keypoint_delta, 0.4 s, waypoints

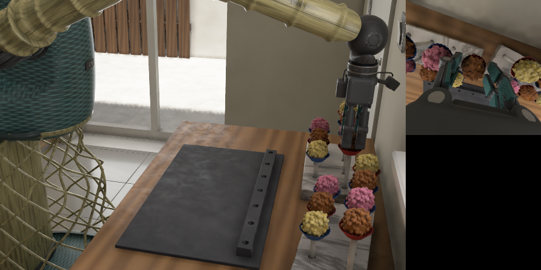R 347 457 1046, 0 100 1, -23 1 -97, 57. Base. Camera 627, 0 40 92, 100 0 0

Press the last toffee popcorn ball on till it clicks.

R499472501499500499499500499
